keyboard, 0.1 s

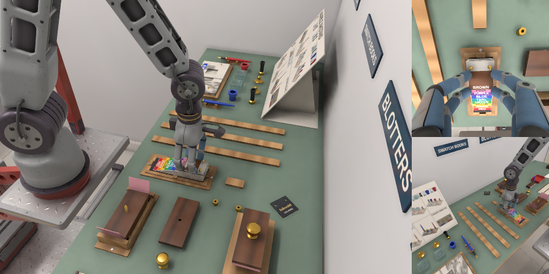R -40 596 600, 0 100 1, -29 1 -96, 34, tips 18 -23 146, 18 27 147, -18 28 146, -18 -26 147. Base. Camera 1498, 0 65 76, 100 0 0

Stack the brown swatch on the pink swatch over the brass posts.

> f1 x15
